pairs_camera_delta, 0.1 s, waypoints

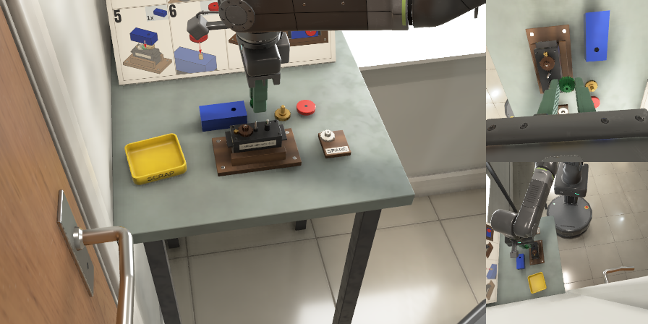R 24 -102 938, 2 66 75, -15 -74 65, 22. Camera 739, -2 -66 -75

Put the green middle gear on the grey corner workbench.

position x=+4 y=-10 z=+43 rotation rx=-0.1 ry=+0.0 rz=+0.1 grip=-11
